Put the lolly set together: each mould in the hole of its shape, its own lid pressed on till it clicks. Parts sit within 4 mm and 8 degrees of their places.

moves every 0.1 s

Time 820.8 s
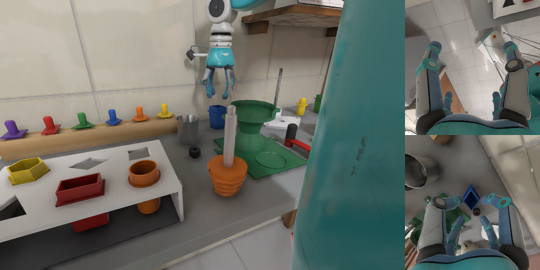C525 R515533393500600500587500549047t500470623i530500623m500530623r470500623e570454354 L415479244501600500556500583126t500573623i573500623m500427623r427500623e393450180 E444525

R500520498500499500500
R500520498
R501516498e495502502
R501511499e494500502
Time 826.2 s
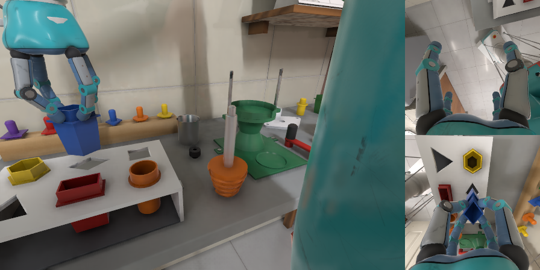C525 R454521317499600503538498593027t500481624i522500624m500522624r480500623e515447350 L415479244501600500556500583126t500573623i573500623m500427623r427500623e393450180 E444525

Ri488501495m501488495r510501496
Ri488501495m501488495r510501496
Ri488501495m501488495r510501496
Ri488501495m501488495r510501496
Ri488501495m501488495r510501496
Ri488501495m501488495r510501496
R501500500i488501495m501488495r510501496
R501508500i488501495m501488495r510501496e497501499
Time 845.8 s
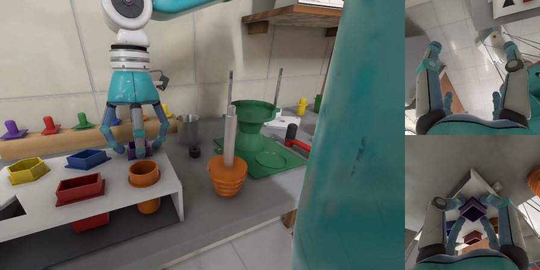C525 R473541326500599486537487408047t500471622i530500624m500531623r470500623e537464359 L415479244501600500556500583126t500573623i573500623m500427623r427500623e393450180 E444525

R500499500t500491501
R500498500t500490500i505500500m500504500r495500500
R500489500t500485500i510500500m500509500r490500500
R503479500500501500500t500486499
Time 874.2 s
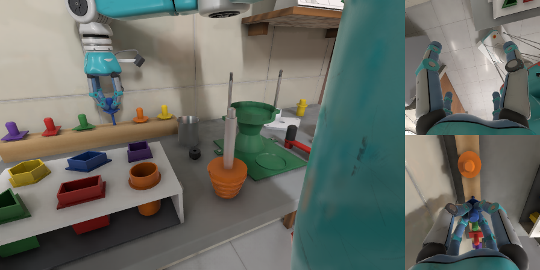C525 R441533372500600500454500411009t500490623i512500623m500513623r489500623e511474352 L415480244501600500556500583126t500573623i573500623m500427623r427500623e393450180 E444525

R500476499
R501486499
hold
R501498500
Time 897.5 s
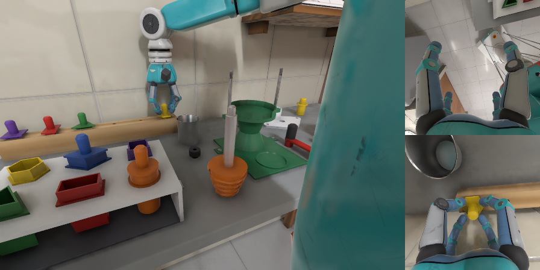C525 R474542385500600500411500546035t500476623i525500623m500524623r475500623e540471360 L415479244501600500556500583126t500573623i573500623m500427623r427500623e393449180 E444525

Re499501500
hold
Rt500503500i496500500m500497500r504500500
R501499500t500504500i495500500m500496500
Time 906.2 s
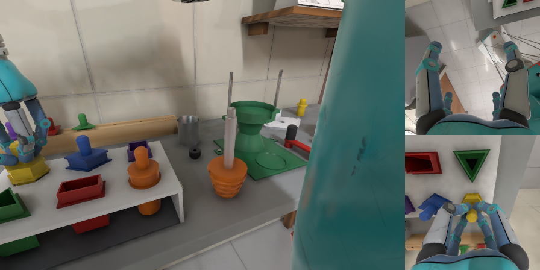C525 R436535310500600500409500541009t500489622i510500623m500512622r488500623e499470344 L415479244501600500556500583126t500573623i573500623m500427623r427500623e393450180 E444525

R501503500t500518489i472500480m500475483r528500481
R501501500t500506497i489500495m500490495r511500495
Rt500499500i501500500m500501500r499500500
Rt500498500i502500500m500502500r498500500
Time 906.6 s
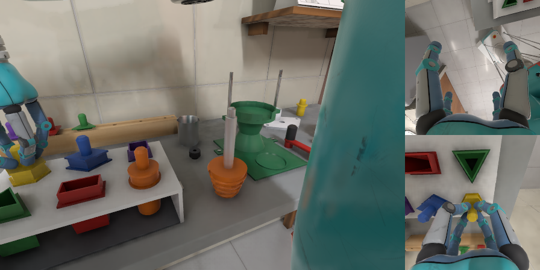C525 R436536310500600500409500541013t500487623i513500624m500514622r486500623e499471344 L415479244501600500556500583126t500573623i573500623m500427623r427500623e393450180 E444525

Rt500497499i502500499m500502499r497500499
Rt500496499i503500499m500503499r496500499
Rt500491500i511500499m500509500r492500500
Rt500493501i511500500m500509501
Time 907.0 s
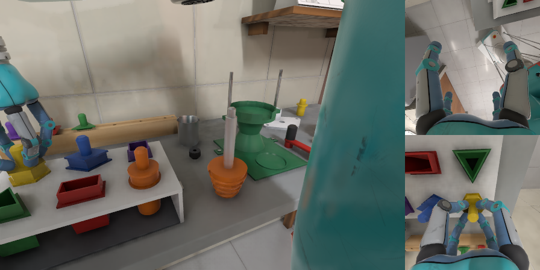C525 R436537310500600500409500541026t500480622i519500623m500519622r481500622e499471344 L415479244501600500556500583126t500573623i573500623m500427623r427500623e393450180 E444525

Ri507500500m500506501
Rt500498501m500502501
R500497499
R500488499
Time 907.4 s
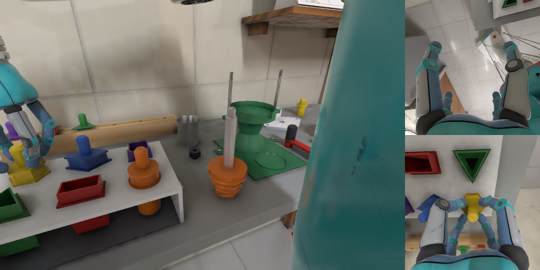C525 R436536310500600500409500541032t500477623i524500623m500523623r477500623e499471344 L415479244501600500556500583126t500573623i573500623m500427623r427500623e393450180 E444525

R501478500t500498500i501500500m500502500r498500500
R500472507
R498473516
R494482530500501500500
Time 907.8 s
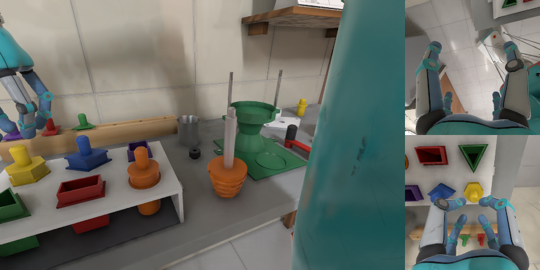C525 R435526315500600500409500541036t500475623i524500623m500525623r476500623e500466345 L415479244500600500556500583126t500573623i573500623m500427623r427500623e393450180 E444525

R491493542500502500500
R490500549
R491502550500501500500e504501503
R491503549
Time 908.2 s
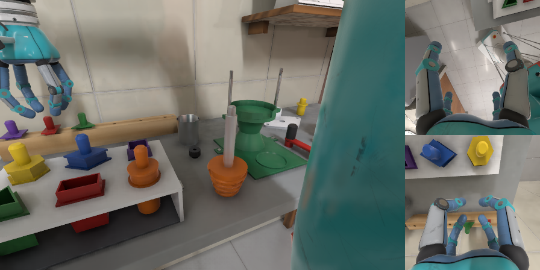C525 R431525336501600500410501543036t500475623i524500623m500525623r476500623e502465347 L415478244501600500556500583126t500573623i573500623m500427623r427500623e393449180 E444525

R490504548501501501500
R490505547500502501500
R491507546
R492507541501501500500
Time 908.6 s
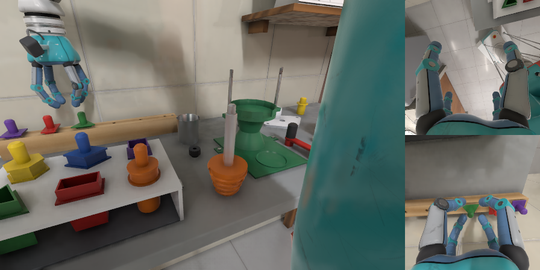C525 R427527354500600499411500545036t500475623i524500623m500525623r476500623e499469345 L415478244500600500556500583126t500573623i573500623m500427623r427500623e393449180 E444525

R494506533501501500500
R496505524
R497504516
R499502508
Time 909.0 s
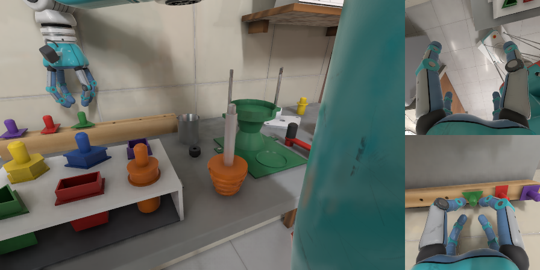C525 R425530365500600500411500545036t500475623i524500623m500525623r476500623e493472340 L415478244500600500556500583126t500573623i573500623m500427623r427500623e393449180 E444525

hold
hold
hold
hold
R500506499
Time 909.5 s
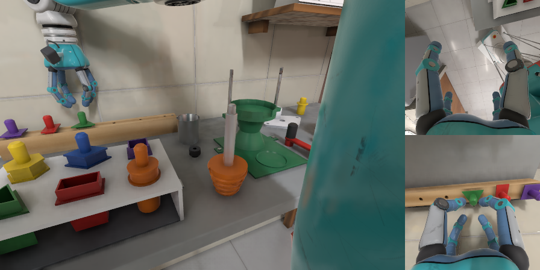C525 R425530366500600500411500545036t500475623i524500623m500525623r476500623e493472340 L415478244501600500556500583126t500573623i573500623m500427623r427500623e393449180 E444525

R500514498
R500520498
R500519499
R500515500
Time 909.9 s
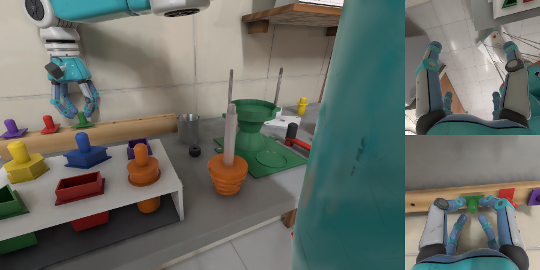C525 R425537365500600500411500545036t500475623i524500623m500525623r476500623e492477339 L415478244501600500556500583126t500573623i573500623m500427623r427500623e393449180 E444525

R501511500
R501505499
hold
R501499500
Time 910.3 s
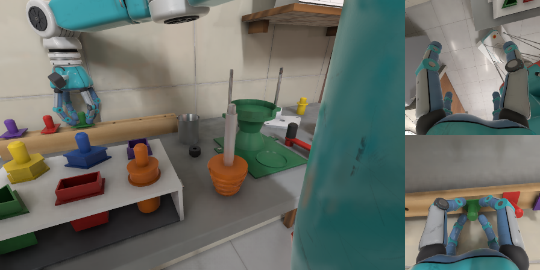C525 R425542365500600500411500545036t500475623i524500623m500525623r476500623e492479338 L415478244501600500556500583126t500573623i573500623m500427623r427500623e393449180 E444525

Rt500504500i497500500m500496500r504500500
Rt500505500i496500500
Rt500505500i496500500m500496500r504500500
Rt500505500i496500500m500496500r505500500
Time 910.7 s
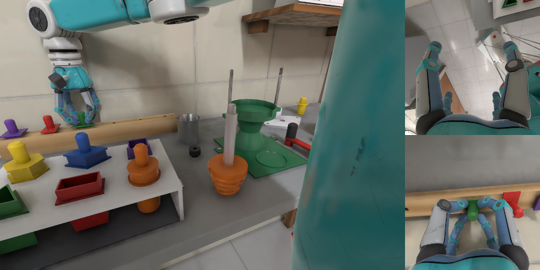C525 R425542365500600500411500545027t500480623i521500623m500521623r479500623e492479338 L415478244501600500556500583126t500573623i573500623m500427623r427500623e393449180 E444525

Rt500505500i496500500m500496500
Rt500505500i496500500m500495500r505500500
Rt500505500i496500500m500495500r505500500
Rt500505500i496500500m500495500r505500500
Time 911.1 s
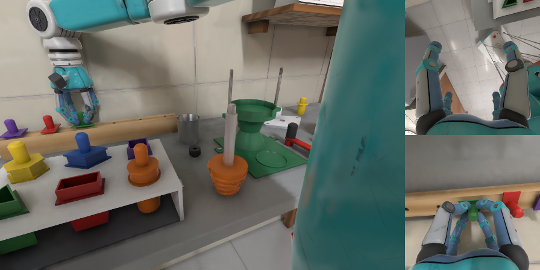C525 R425542365500600500411500545016t500487623i516500623m500516623r485500623e492479338 L415478244501600500556500583126t500573623i573500623m500427623r427500623e393449180 E444525

Rt500505500i495500500m500495500r505500500
Rt500500499i495500500m500497500r505500500
Rt500499500i500500499m500500499r505500500
Rt500507497i492500496m500491496r508500496
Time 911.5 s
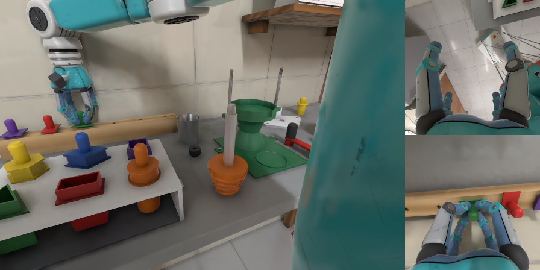C525 R425542365500600500411500545015t500487623i515500623m500515623r488500624e492479338 L415478244501600500556500583126t500573623i573500623m500427623r427500623e393449180 E444525

Rt500518491i478500486m500477486r522500485
Rt500524484i468500477m500468476r530500475
R501496499t500519488i474500483m500473482r525500482
R500488499r524500483
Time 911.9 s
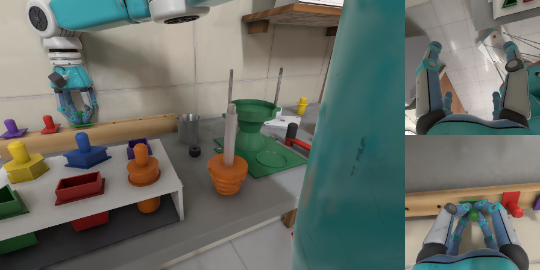C525 R425541365500600500411500546010t500490623i513500622m500513623r490500623e492479338 L415478244501600500556500583126t500573623i573500623m500427623r427500623e393449180 E444525

R500478500m500474483
R501471499e502483503
R501469499e502481502
R501472500
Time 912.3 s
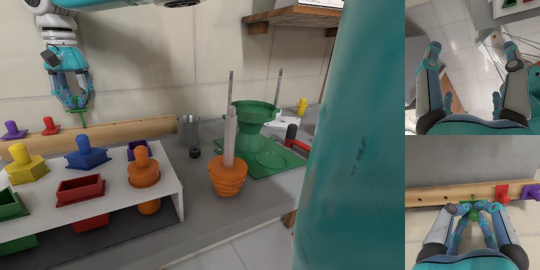C525 R425530365500600500411500546010t500490623i513500622m500513623r490500623e492473339 L415479244500600500556500583126t500573623i573500623m500427623r427500623e393449180 E444525

R501478499
R501486499
hold
R501498500
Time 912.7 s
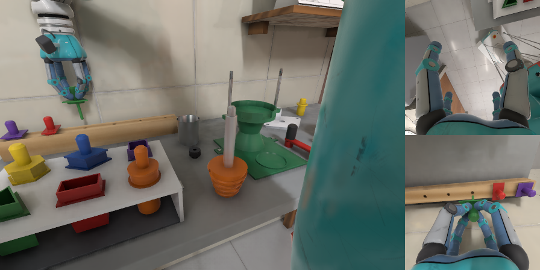C525 R425526365500600500411500545010t500490623i513500622m500513623r490500623e493470340 L415479244501600500556500583126t500573623i573500623m500427623r427500623e393449180 E444525

hold
hold
R505496489
R510494477
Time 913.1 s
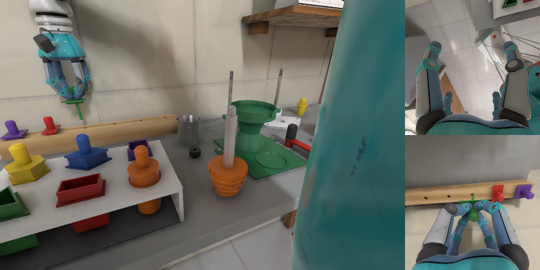C525 R426525362500600500411500545010t500490623i513500622m500513623r490500623e494470341 L415479244501600500556500583126t500573623i573500623m500427623r427500623e393449180 E444525

R517493465500499499500
R521493456500499498500i475501483r523501484
R521492451e520489513
R521491448t500521486i472501480m500471479r526501481e514488508
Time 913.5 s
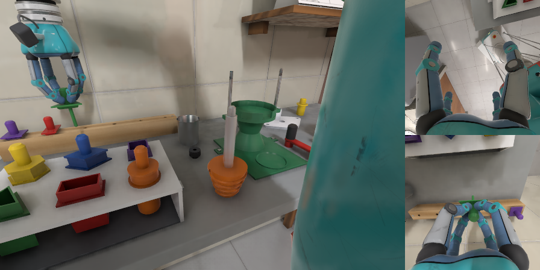C525 R434523344502600501411501545010t500490623i513500622m500513623r490500623e505466348 L415479244501600500556500583126t500573623i573500623m500427623r427500623e393449180 E444525

R520490447499499499500t500523483i469501476m500468475r529501477e511490505
R519490447t500525481i466501473m500466472r531501474e505493502
R516490447499499500500i467501473r531501474e500493499
R515492446i467501473r531501474e495493496
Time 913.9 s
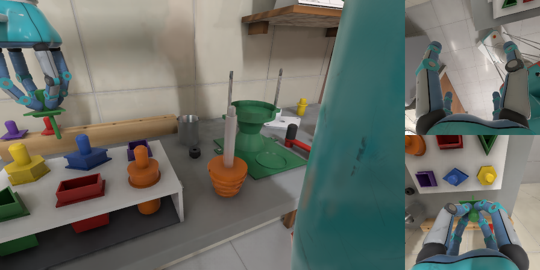C525 R441519321502600500410502544009t500490622i513500622m500513622r490500622e507462349 L415479244501600500556500583126t500573623i573500623m500427623r427500623e393449180 E444525

R512493446499499501500i467501473r531501474
R509493447
R506496452499500501500
R502499459499500501500
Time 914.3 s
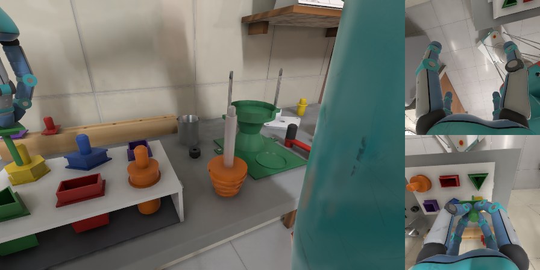C525 R444518302500600499410501543009t500490622i513500622m500513622r490500622e502460345 L415479244501600500556500583126t500573623i573500623m500427623r427500623e393449180 E444525

R500503470
R500505481499499501500
R501504491i467501474r531501475
R501501497i467501474r531501475
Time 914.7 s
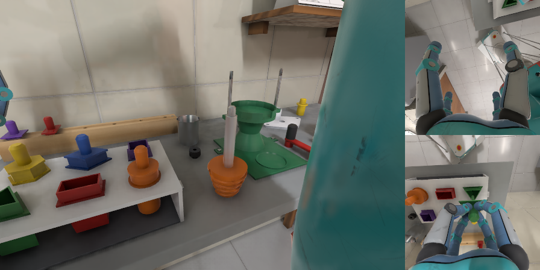C525 R444520292499600498409500542009t500490622i513500622m500513622r490500622e497461342 L415479244501600500556500583126t500573623i573500623m500427623r427500623e393449180 E444525

Ri467501474r531501475
Ri467501473r531501475
Ri467501473r531501475
Ri467501473r531502475
Ri467502473r531502475
Ri467502473r531502475
R501500500i467502473r531502475
R501510499501500501500i467502473r531502475
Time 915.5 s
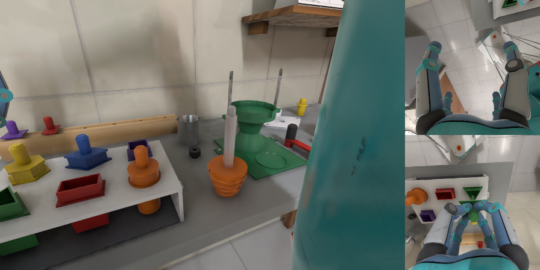C525 R444521293499600498409500542009t500490622i513500622m500513622r490500622e497461342 L415479244501600500556500583126t500573623i573500623m500427623r427500623e393449180 E444525

R501521499502500501500i467502473r531502475
R500526499i467502473r531502475
R500525499i467502473r531502475
R501518500i467502473r531502475
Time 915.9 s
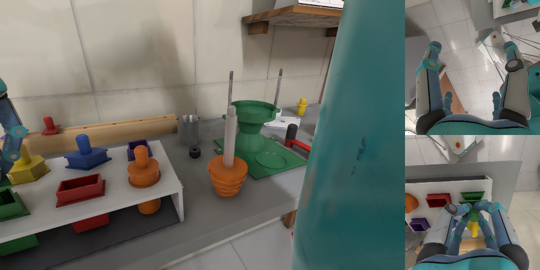C525 R444532292499600500409499542009t500490622i513500622m500513622r490500622e496467342 L415479244501600500556500583126t500573623i573500623m500427623r427500623e393449180 E444525

R501512500i467502473r531502475
R500508499i467502473r531502475e499501499
R501507499i467502473r530502475e499501499
R501504499i467502473m500466471r530502475
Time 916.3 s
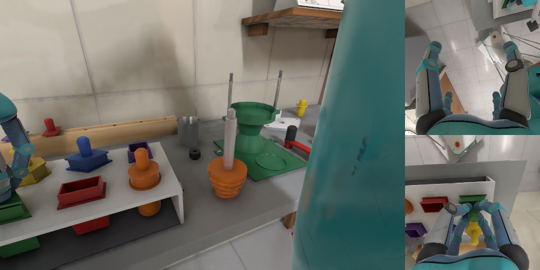C525 R444537292498600500409499542009t500490622i513500622m500513622r490500622e496469342 L415480244500600500556500583126t500573623i573500623m500427623r427500623e393450180 E444525

Ri467502473r530502476
Ri467502474r530502476
Ri467502473m500466472r530502476
Rt500525481i467502473r530502476
Ri467502473r530502476
Ri467502473r530502476
Ri467502473r530503476
Ri467502474r530503477
R501503500i467502474r530503477
R501507500i467503473r530503476
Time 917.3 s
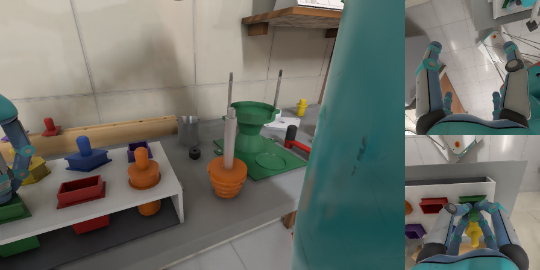C525 R444537292498600500409498542009t500490622i513500622m500513622r490500622e496470342 L415479244500600500556500583126t500573623i573500623m500427623r427500623e393450180 E444525

R501510500i467503474r530503477
R501512500i467503474r530503477
Rt500524482m500466473r532500472
hold
R501505500
R501499500
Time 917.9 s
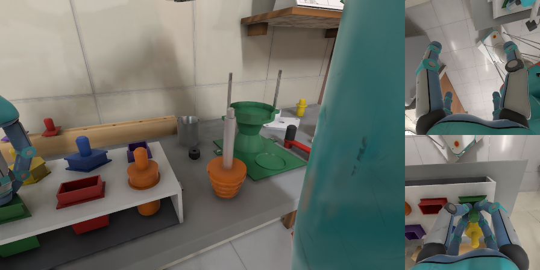C525 R443537293498600500409498542009t500490622i513500622m500513622r490500622e496470342 L415480244500600500556500583126t500573623i573500623m500427623r427500623e393450180 E444525

R501494500
R501490500
R501490499
hold
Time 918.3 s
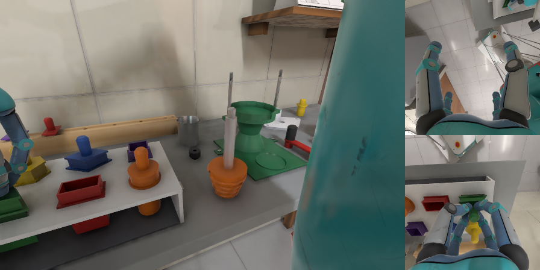C525 R444534292498600500409498542009t500490622i513500622m500513622r490500622e496469342 L415479244501600500556500583126t500573623i573500623m500427623r427500623e393450180 E444525

hold
hold
hold
R501502500
R500505500
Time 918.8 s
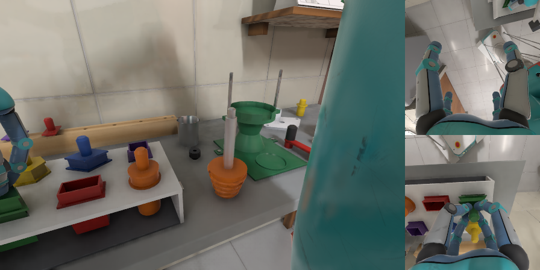C525 R444535292498600500409499542009t500490622i513500622m500513622r490500622e496469342 L415479244500600500556500583126t500573623i573500623m500427623r427500623e393450180 E444525

R500505499
R501503499t500519488i473500482m500473482r526500482
R501501500t500507496i490500495m500490495r510500495
Rt500499500i501500500m500501500r499500500
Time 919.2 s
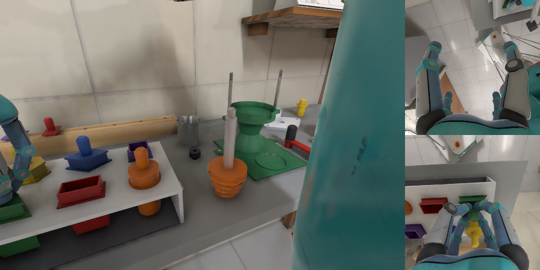C525 R444537292498600500409499542010t500490622i513500622m500513622r490500622e496470342 L415479244501600500556500583126t500573623i573500623m500427623r427500623e393450180 E444525

Rt500498500i502500500m500502500r498500500
Rt500497499i502500499m500503499r497500499
Rt500497499i503500499m500503499r497500499
Rt500490500i509500500m500509500r490500500
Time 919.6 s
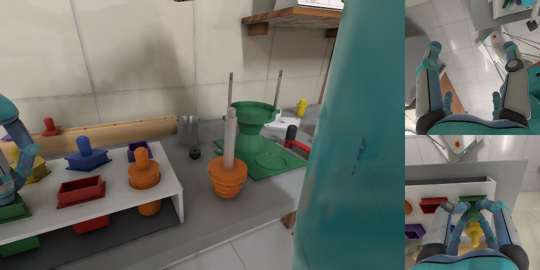C525 R444537293498600500409499542017t500486622i516500622m500516622r486500622e496470342 L415479244501600500556500583126t500573623i573500623m500427623r427500623e393450180 E444525

Ri508500501m500507501r491500501
Rt500494501i505500501
hold
R501497499
R501486499r499500500
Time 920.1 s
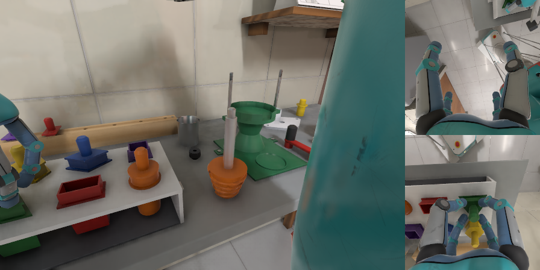C525 R444537292498600500409499542032t500477623i523500623m500523623r478500623e496470342 L415479244501600500556500583126t500573623i573500623m500427623r427500623e393450180 E444525

R501474500
R505464506
R510458513
R516456523
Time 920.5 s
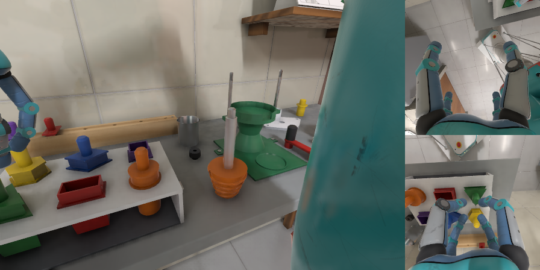C525 R446523295498600500409498542032t500477623i523500623m500523623r477500623e500463344 L415479244501600500556500583126t500573623i573500623m500427623r427500623e393450180 E444525

R520459529501500499500e529475514
R521465531
R519470528500500499500
R515479522
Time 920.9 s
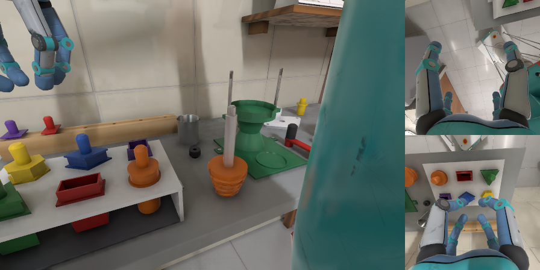C525 R454507308499600500409499543032t500477623i523500623m500523623r477500623e513453350 L415479244501600500556500583126t500573623i573500623m500427623r427500623e393449180 E444525

R511488515
R506494508
hold
hold
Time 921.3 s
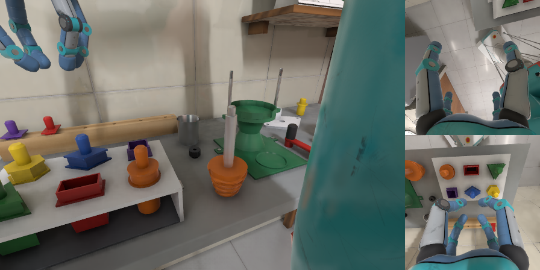C525 R457504312499600500409499542032t500477623i523500623m500523623r477500623e517452352 L415479244501600500556500583126t500573623i573500623m500427623r427500623e393449180 E444525

hold
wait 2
B500500495
B499500488
B499500477
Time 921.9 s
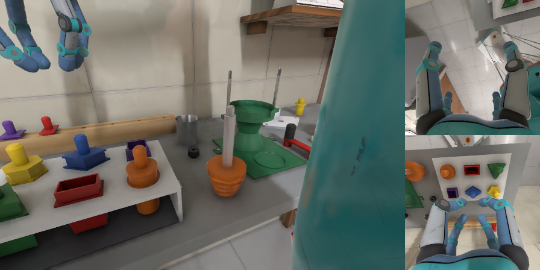C525 R457504312500600500409500542032t500477623i523500623m500523623r477500623e518452352 L415479244501600500556500583126t500573623i573500623m500427623r427500623e393449180 E444525

R503498499 B499499467
B499498459
R501499501 L500499501 B498497452
B498496445
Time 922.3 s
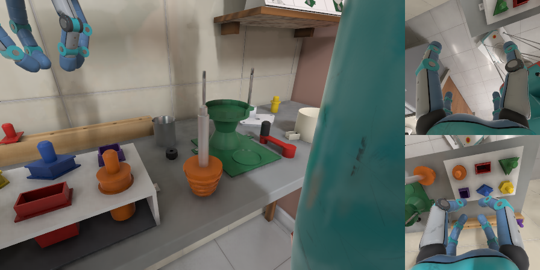C525 R457504312499600500409499543032t500477623i523500623m500523623r477500623e520452352 L415479244500600500556500583126t500573623i573500623m500427623r427500623e392449182 E444525

B497494438
L501499501 B497492432
B497490426
R501499501 B497487422
